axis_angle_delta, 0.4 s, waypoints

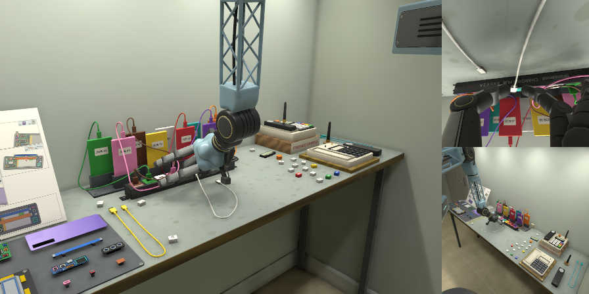R 535 574 869, 64 34 -69, -39 92 10, 21, tips 0 -22 167, 30 124 157, 0 22 172, -30 126 155. Base. Camera -398 589 1231, 95 -9 -29, -9 -100 0

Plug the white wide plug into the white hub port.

position: 0.6 0.1 -0.8; rotation: -0.16 -0.89 -0.42 1.5; gripper: 3.1; thumb: 0.0 -0.8 0.7; index: 0.0 0.0 0.0; middle: 0.0 0.3 0.3; ring: 0.0 0.0 0.0
base: 0.0 0.0 0.0
